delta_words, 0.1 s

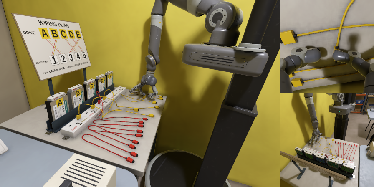R 80 428 966, -5 100 3, -88 -6 48, 20, tips 0 -23 158, 30 125 157, 0 20 159, -30 124 157. Base. Camera 454, 3 39 92, 100 -8 0

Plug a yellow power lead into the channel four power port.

R left 6 away 4 tipaway 0 open 3t500499500i500500500m500502502r500500500 B500500500
